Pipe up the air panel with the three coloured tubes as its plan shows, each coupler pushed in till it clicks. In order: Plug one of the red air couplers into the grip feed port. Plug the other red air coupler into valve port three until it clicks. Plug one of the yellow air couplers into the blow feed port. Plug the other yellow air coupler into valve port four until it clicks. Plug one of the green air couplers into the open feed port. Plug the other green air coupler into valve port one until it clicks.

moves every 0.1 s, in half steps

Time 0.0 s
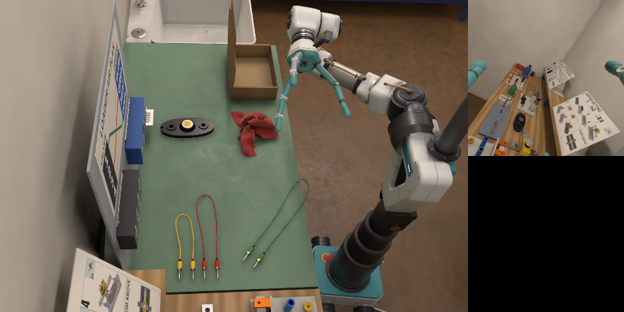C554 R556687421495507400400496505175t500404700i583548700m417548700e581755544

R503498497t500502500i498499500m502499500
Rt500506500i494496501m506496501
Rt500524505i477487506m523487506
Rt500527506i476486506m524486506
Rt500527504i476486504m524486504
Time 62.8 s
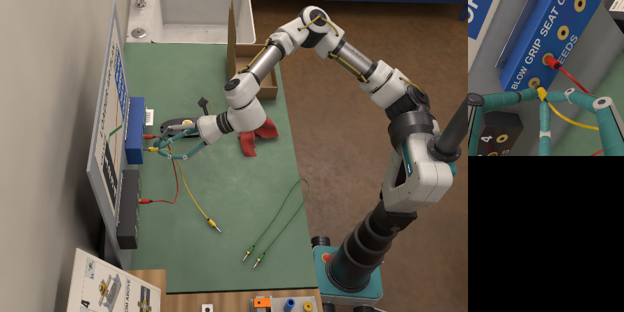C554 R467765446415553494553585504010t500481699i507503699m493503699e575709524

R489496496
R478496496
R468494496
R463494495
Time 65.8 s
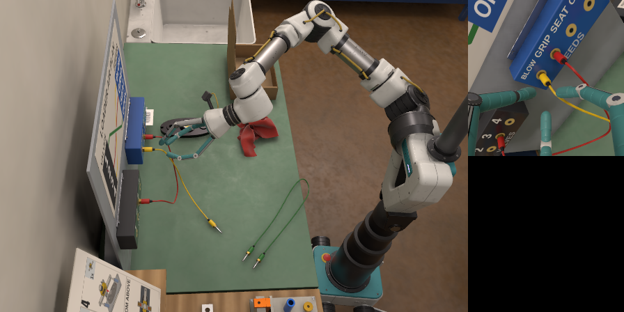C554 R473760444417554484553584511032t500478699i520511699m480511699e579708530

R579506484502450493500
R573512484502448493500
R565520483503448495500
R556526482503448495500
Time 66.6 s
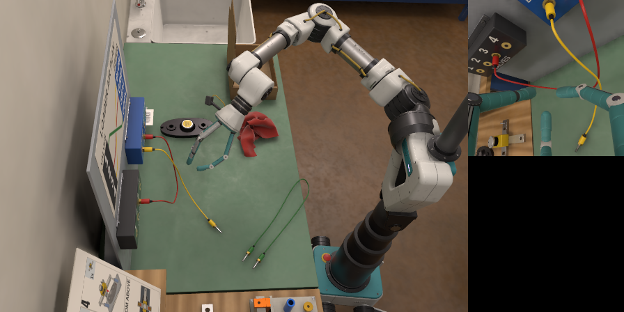C554 R492770438442561446544579543032t500478699i520511699m481511699e587722547

R521554484503448497500
R521554484503448497500
R521554482505448496500
R521554482505448496500
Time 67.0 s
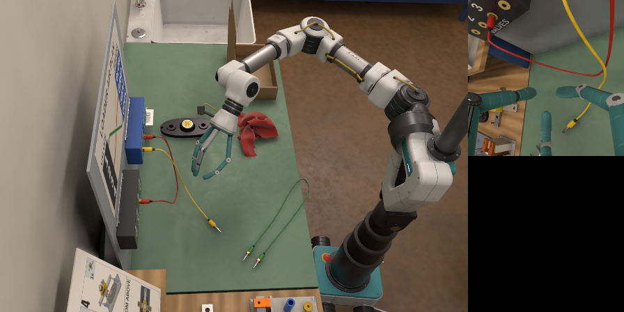C554 R496779435461564433532577555032t500478699i520511699m481511699e585736549

R518556481504446499500
R514556480504446499500
R511556479506448500500
R507556478506448500500e461544449
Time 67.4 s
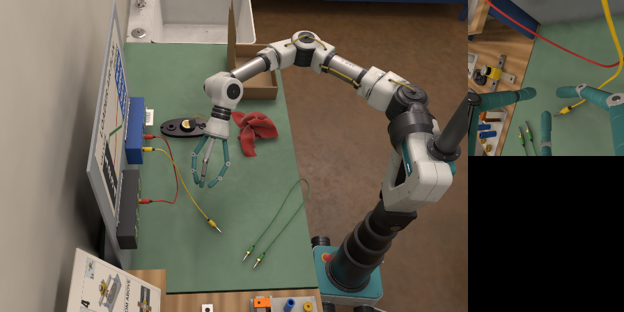C554 R499789432482566427515575564032t500478699i520511699m481511699e580746544

R506556476506448500500
R504556478506448500500
R503556476506448500500
R503556476507450502500
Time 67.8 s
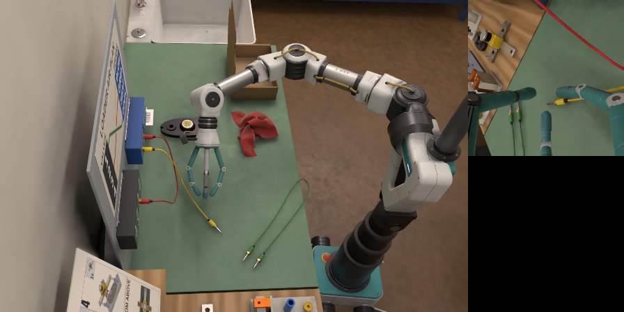C554 R501798428504568427496573568032t500478699i520511699m481511699e573752534

R503556476507450502500
R503560476508450501500
R503564479508452501500
R501570483506456500500
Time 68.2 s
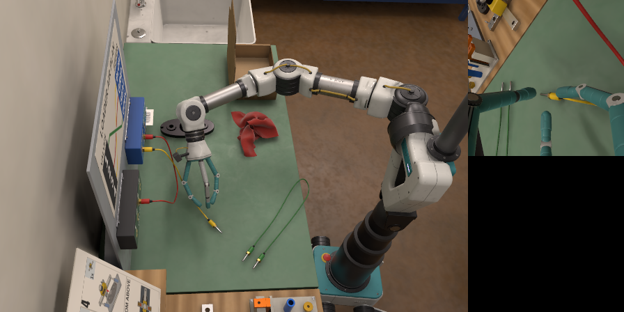C554 R502807426520571432479571567032t500478699i520511699m481511699e565756519

R502568487506462500500
R502560493504470502500
R502538496
hold
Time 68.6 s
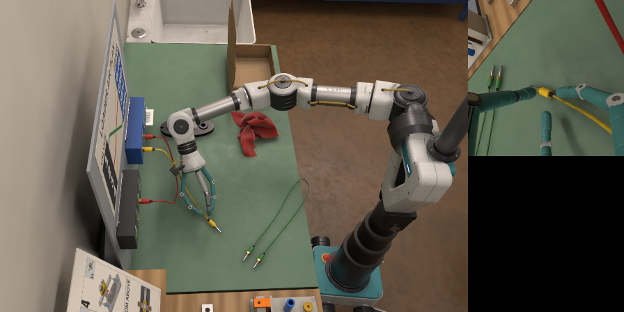C554 R502818425533572439466569564032t500478699i520511699m481511699e562760505

hold
hold
hold
R509502486501498502500t500503500i498499500m502499500
R517506474504498502500t500504499i496498499m504497499
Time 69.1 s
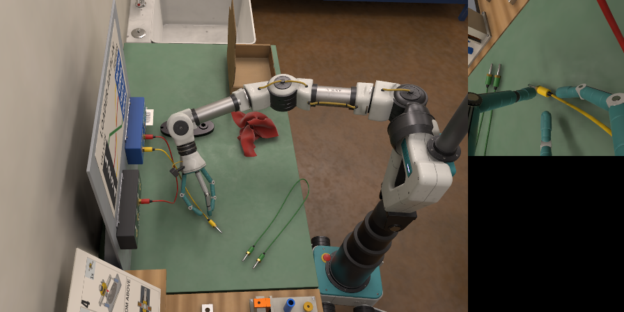C554 R502818425533572439466569564032t500478699i520511699m481511699e562760505

R524512463505498503500t500512496i485492495m515491495
R527516458505500503500t500501500i499499500m502499500
R523520466t500507499i492495498m508495498
R520524474t500494502i507504503m493504503
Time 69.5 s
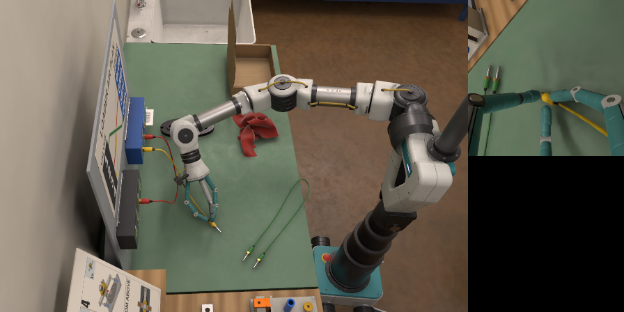C554 R506821419532574441464567565015t500485698i512507697m489507698e562761505

R512524484501500502500
R511522488m493504502
R506514492t500498501
hold
